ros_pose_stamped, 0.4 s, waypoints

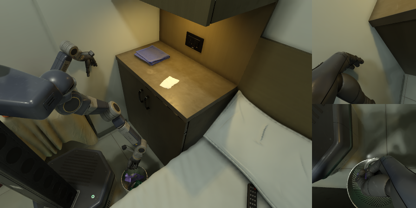R 83 -379 302, -82 16 -55, 57 32 -75, 0, tips 35 65 102, 21 42 64, 6 40 64, -10 38 59, -22 37 54. L 530 -74 799, 0 0 -100, -100 0 0, 96, tips 15 12 123, 21 -106 124, 4 -106 125, -13 -107 122, -28 -104 102. Camera -321 -631 1417, 69 10 -72, 14 -99 0
right_pose: {position: {x: 0.0829, y: -0.3788, z: 0.3024}, orientation: {x: -0.543, y: -0.694, z: 0.212, w: 0.423}}
right_gripper: {position: 0.0000}
right_thumb: {thumb_x: 0.0348, thumb_y: 0.0646, thumb_z: 0.1025}
right_index: {index_x: 0.0208, index_y: 0.0419, index_z: 0.0638}
right_middle: {middle_x: 0.0055, middle_y: 0.0401, middle_z: 0.0642}
right_ring: {ring_x: -0.0098, ring_y: 0.0377, ring_z: 0.0587}
right_little: {little_x: -0.0221, little_y: 0.0373, little_z: 0.0542}
left_pose: {position: {x: 0.5300, y: -0.0744, z: 0.7991}, orientation: {x: -0.708, y: 0.707, z: -0.001, w: 0.001}}
left_gripper: {position: 0.0960}
left_thumb: {thumb_x: 0.0151, thumb_y: 0.0122, thumb_z: 0.1230}
left_index: {index_x: 0.0210, index_y: -0.1058, index_z: 0.1242}
left_middle: {middle_x: 0.0040, middle_y: -0.1063, middle_z: 0.1253}
left_ring: {ring_x: -0.0125, ring_y: -0.1068, ring_z: 0.1216}
left_little: {little_x: -0.0280, little_y: -0.1043, little_z: 0.1023}

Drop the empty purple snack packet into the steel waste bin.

right_pose: {position: {x: 0.0822, y: -0.3821, z: 0.3200}, orientation: {x: -0.643, y: -0.674, z: 0.169, w: 0.323}}
right_thumb: {thumb_x: 0.0341, thumb_y: 0.0652, thumb_z: 0.1024}
right_index: {index_x: 0.0207, index_y: 0.0418, index_z: 0.0640}
right_middle: {middle_x: 0.0056, middle_y: 0.0400, middle_z: 0.0641}
right_ring: {ring_x: -0.0098, ring_y: 0.0381, ring_z: 0.0588}
right_little: {little_x: -0.0220, little_y: 0.0373, little_z: 0.0542}
left_pose: {position: {x: 0.5300, y: -0.0742, z: 0.7992}, orientation: {x: -0.708, y: 0.706, z: -0.001, w: 0.001}}
left_thumb: {thumb_x: 0.0150, thumb_y: 0.0120, thumb_z: 0.1231}
left_index: {index_x: 0.0211, index_y: -0.1056, index_z: 0.1242}
left_middle: {middle_x: 0.0040, middle_y: -0.1062, middle_z: 0.1253}
left_ring: {ring_x: -0.0126, ring_y: -0.1069, ring_z: 0.1215}
left_little: {little_x: -0.0291, little_y: -0.1047, little_z: 0.1015}
